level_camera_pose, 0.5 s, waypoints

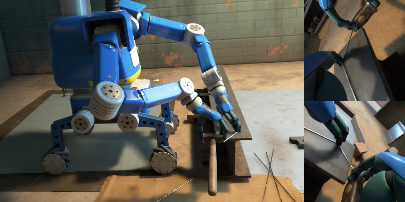R 190 570 1153, 1 100 -2, 95 -2 -31, 57, tips 10 7 124, 26 73 125, 0 85 126. L 282 592 1288, 23 97 4, -21 1 98, 96, tips 18 38 104, 13 -132 105, 3 -132 107. Base. Camera 784, -3 33 94, 100 8 0
R547642538501600498595498469057t500500500i500500500m500500500 L571648572523597504479501598096t500500500i500500500m500500500 B500500500

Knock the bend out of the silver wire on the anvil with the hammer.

R557642530502600496598497483042t508542492i494486497m504488497 L568655575521597508486495599096t490493505i523527513m505511507
